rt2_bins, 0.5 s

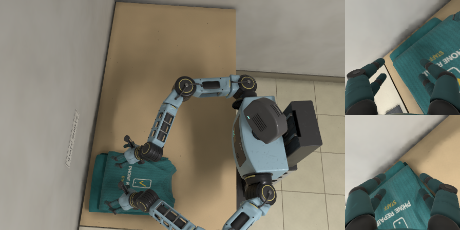R 632 3 151, 64 -19 -74, -62 -70 -36, 67, tips 19 -41 131, 19 42 131, -19 44 131, -19 -45 131. L 657 193 151, 64 -19 -74, -63 -69 -36, 71, tips 19 43 131, 19 -44 131, -19 -44 131, -19 44 131. Base. Camera 453 444 1651, -4 -38 -92, -100 6 1

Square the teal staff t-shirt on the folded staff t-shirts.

0 141 131 118 91 122 172 141 128 134 128 128 122 128 128 122 128 128 132 128 140 128 118 90 123 172 133 128 122 128 128 133 128 128 133 128 128 123 128 128 128 128
